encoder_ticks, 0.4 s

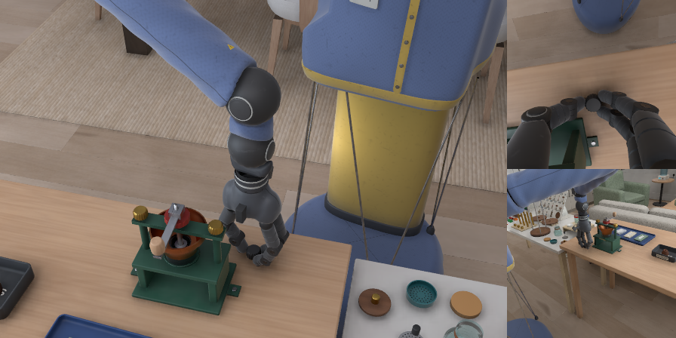R joints 109 28 -121 120 -64 4 90, 631 -99 22, -1 0 -100, 4 100 0, 19, tips 0 -21 176, 15 20 178, -15 20 177. Torso joints 581. Camera 1332 227 925, -68 -31 -67, -41 91 0
3283,2371,675,3414,1323,2090,3077,19,0,-21,176,15,20,178,-15,20,177,581

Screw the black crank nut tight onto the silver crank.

3287,2373,678,3417,1320,2094,3078,4,0,-11,172,15,11,174,-15,13,175,582
